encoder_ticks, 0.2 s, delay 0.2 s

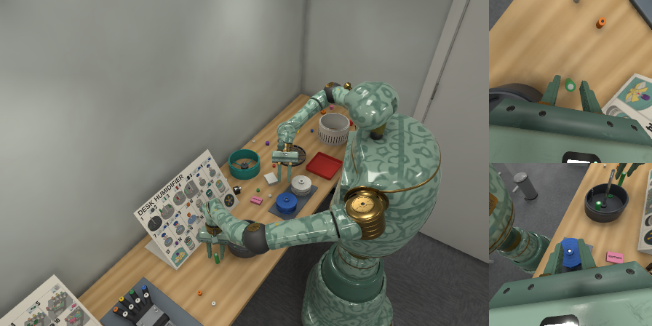R joints 71 58 -91 115 -79 51 -81, 358 -110 163, -14 75 -64, 98 20 2, 28. L joints 80 23 -104 61 104 -98 -5, 546 256 55, -5 34 -94, 98 17 1, 38. Torso joints 376. Base. Camera 152 890 1251, 26 -67 -69, -95 -30 -6
2852,2711,1011,3358,1154,2634,1122,28,2955,2305,869,2743,3226,928,1989,38,376,0,0,2048

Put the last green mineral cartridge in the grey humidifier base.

2852,2711,1011,3358,1154,2634,1122,28,2956,2306,869,2746,3227,927,1991,0,376,0,0,2048
